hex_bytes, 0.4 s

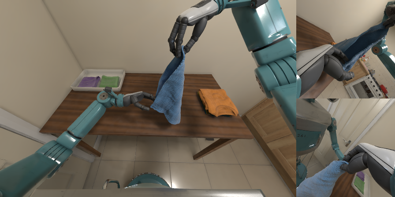R 102 141 317, -20 96 -21, -93 -26 -27, 0, tips 16 40 124, 21 54 125, 4 54 124. L 13 348 268, 76 -8 -65, -65 -14 -74, 42, tips 15 -18 124, 21 -75 126, 4 -76 125. Base. Head 0 49. Camera 1353, 0 75 66, 100 0 0

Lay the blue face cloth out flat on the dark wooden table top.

800800800800800800FFF8008008008008008008008008007C888B84A8008008008FC800800800800800800800800800800800800800800
